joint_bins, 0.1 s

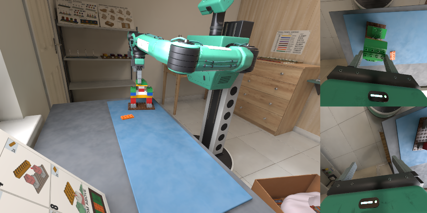R joints 100 67 -90 123 -82 96 -113, 463 -320 192, 0 -1 -100, 18 98 -1, 110. L joints 91 12 -84 99 92 -97 72, 511 -48 177, 0 2 -100, 25 97 2, 62. Torso joints 514. Base. Camera 777 787 401, -40 -82 -40, -91 42 6

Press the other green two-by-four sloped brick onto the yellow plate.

128 128 128 128 128 128 128 255 127 128 127 128 128 128 128 117 128 128 128 128
